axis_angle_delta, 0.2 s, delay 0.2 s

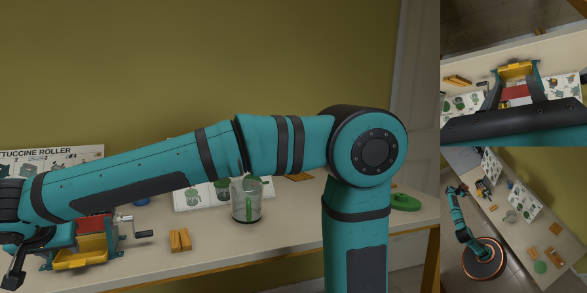R 468 477 125, 63 -19 -75, 29 96 0, 50. Base. Camera -170 430 472, 84 -49 -23, -51 -86 -3

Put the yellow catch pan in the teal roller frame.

done
